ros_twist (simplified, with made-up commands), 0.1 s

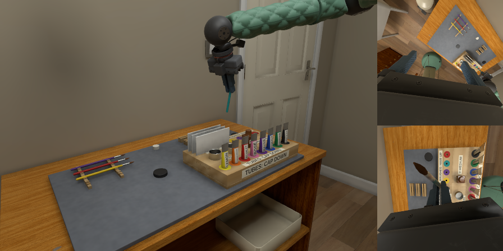R 590 -537 257, -8 -38 -92, -97 25 -1, 7. L 840 -36 625, 0 0 -100, 0 -100 0, 110. Camera 327 302 403, 44 -84 -31, -89 -45 -3

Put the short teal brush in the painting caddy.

right_twist: {linear: {x: -0.125, y: -0.163, z: -0.098}, angular: {x: -0.58, y: 0.11, z: 0.11}}
right_gripper: {position: 0.004}
left_twist: {linear: {x: -0.005, y: 0.001, z: 0.003}, angular: {x: 0.00, y: 0.00, z: 0.00}}
left_gripper: {position: 0.110}
